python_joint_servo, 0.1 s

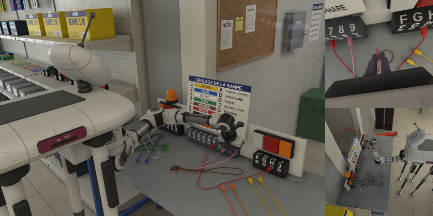R joints -22 96 86 100 -71 -90 -82, 791 -230 99, 43 5 -90, 9 -100 -1, 12. Torso joints 638. Base. Camera -255 -865 800, 63 69 -35, 72 -69 -6
arm.servo_j([-0.389, 1.667, 1.493, 1.740, -1.233, -1.579, -1.426])
arm.gripper.move(0.012)
torso.move(0.638)
base.move(0.000, 0.000, 0.000)

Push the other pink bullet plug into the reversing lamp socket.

arm.servo_j([-0.274, 1.669, 1.516, 1.653, -1.222, -1.549, -1.392])
arm.gripper.move(0.000)
